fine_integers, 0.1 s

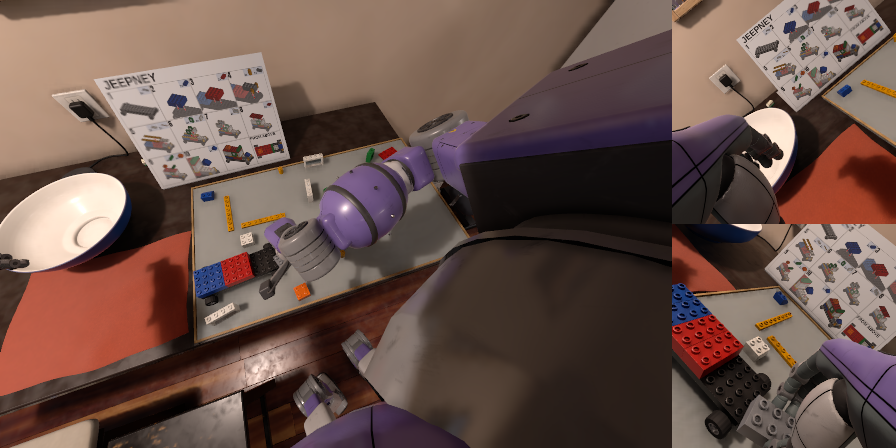R 345 -85 86, 0 0 -100, 100 -3 0, 26, tips 15 25 125, 24 66 125, 6 67 125, -10 43 56. L 515 309 222, 0 0 -100, -87 50 0, 96, tips 15 12 123, 21 -106 124, 4 -106 125, -13 -107 122. Base. Head -41 61. Camera 122 -43 580, 37 -32 -87, -66 -75 0
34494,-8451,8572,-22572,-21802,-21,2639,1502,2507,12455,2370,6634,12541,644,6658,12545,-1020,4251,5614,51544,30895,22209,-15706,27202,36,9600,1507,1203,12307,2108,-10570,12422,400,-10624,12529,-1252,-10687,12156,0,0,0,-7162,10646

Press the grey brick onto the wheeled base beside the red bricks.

36869,-5745,9472,-24193,-20125,-37,1192,1695,4441,11966,2244,5619,12270,553,5748,12244,-1018,4255,5606,51510,30874,22158,-15706,27210,36,9600,1507,1203,12307,2108,-10570,12422,400,-10624,12529,-1252,-10688,12155,6,-3,-1,-7161,10645
